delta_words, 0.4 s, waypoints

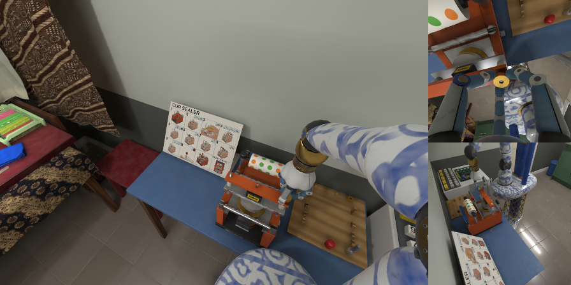R 232 546 292, -2 100 -4, 29 -3 -96, 26, tips 0 -17 145, 18 11 145, -21 12 148. Base. Camera 1604, 0 72 69, 100 0 0

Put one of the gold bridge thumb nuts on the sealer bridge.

R left 1 up 3 near 3 tipaway 2 ccw 51 tipright 1 open 13t500490501i507503501m497503499 B500500500
